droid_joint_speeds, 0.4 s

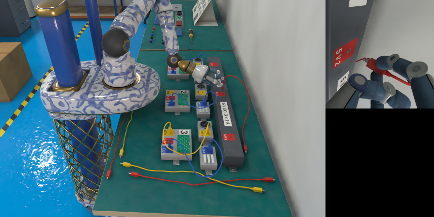R joints -68 61 -34 137 45 -53 35, 519 85 115, 91 -24 -35, 32 -15 94, 18, tips 0 28 101, 11 -3 143, -11 1 144. Torso joints 589. Base. Camera 309 -985 780, -5 79 -61, 100 6 -2

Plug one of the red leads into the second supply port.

[0.00, 0.05, 0.01, -0.03, 0.04, -0.01, 0.00, 0.98, 0.000, 0.000, 0.000, 0.000, 0.000, 0.000, 0.000, 0.000, 0.000, 0.000, 0.000, 0.000, 0.000]
